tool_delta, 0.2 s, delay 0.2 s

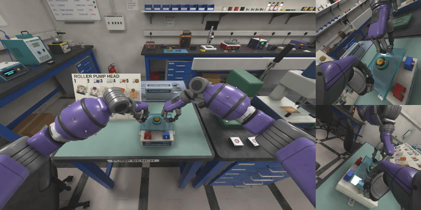R 68 422 364, 1 100 -1, -100 1 3, 16, tips 15 31 123, 24 61 125, 6 63 125, -10 40 63. L -79 420 363, -1 100 0, -49 -1 -87, 16, tips 14 -31 124, 24 -63 125, 5 -61 125, -10 -40 60. Base. Head 0 41. Camera 546, 0 66 75, 100 0 0

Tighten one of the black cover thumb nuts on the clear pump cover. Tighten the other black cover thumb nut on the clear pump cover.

R500500500499501602485t503525490i498486495m499485494r500500496 L501499500501500601485t504472489i497514495m500512495r500499497 B500500500
